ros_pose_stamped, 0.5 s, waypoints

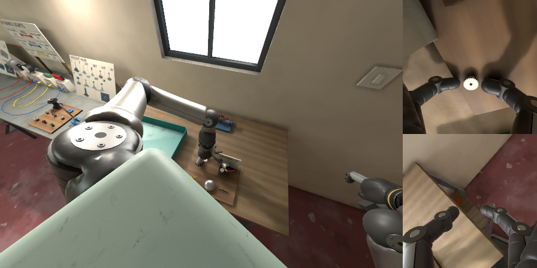R 537 -234 255, 57 0 -82, -33 -91 -24, 30, tips 0 -25 145, 23 103 129, 0 23 147, -23 98 133. L 376 263 11, 0 1 -100, -100 8 0, 26, tips 0 24 128, 23 -101 131, 0 -20 130, -23 -101 131. Base. Head 42 52. Camera 109 51 702, 45 41 -79, 67 -74 0
right_pose: {position: {x: 0.5368, y: -0.2337, z: 0.2545}, orientation: {x: -0.934, y: 0.199, z: -0.291, w: 0.064}}
right_gripper: {position: 0.0302}
right_thumb: {thumb_x: 0.0000, thumb_y: -0.0247, thumb_z: 0.1448}
right_index: {index_x: 0.0230, index_y: 0.1025, index_z: 0.1292}
right_middle: {middle_x: 0.0000, middle_y: 0.0231, middle_z: 0.1465}
right_ring: {ring_x: -0.0230, ring_y: 0.0981, ring_z: 0.1331}
left_pose: {position: {x: 0.3761, y: 0.2631, z: 0.0114}, orientation: {x: -0.680, y: 0.733, z: 0.003, w: 0.002}}
left_gripper: {position: 0.0264}
left_thumb: {thumb_x: 0.0000, thumb_y: 0.0240, thumb_z: 0.1282}
left_index: {index_x: 0.0230, index_y: -0.1005, index_z: 0.1311}
left_middle: {middle_x: 0.0000, middle_y: -0.0201, middle_z: 0.1297}
left_ring: {ring_x: -0.0230, ring_y: -0.1005, ring_z: 0.1311}
base: {forward: 0.0000, left: 0.0000, turn_left: 0.000}
head: {pan: 0.741, tilt: 0.916}

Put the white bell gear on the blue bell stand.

right_pose: {position: {x: 0.5369, y: -0.2337, z: 0.2542}, orientation: {x: -0.934, y: 0.199, z: -0.291, w: 0.064}}
right_gripper: {position: 0.0301}
right_thumb: {thumb_x: 0.0000, thumb_y: -0.0242, thumb_z: 0.1447}
right_index: {index_x: 0.0230, index_y: 0.1027, index_z: 0.1296}
right_middle: {middle_x: 0.0000, middle_y: 0.0225, middle_z: 0.1465}
right_ring: {ring_x: -0.0230, ring_y: 0.1018, ring_z: 0.1296}
left_pose: {position: {x: 0.3765, y: 0.2630, z: 0.0103}, orientation: {x: -0.680, y: 0.733, z: 0.002, w: 0.002}}
left_gripper: {position: 0.0176}
left_thumb: {thumb_x: 0.0000, thumb_y: 0.0184, thumb_z: 0.1286}
left_index: {index_x: 0.0230, index_y: -0.1029, index_z: 0.1295}
left_middle: {middle_x: 0.0000, middle_y: -0.0166, middle_z: 0.1310}
left_ring: {ring_x: -0.0230, ring_y: -0.1029, ring_z: 0.1295}
base: {forward: 0.0004, left: 0.0006, turn_left: 0.000}
head: {pan: 0.739, tilt: 0.915}
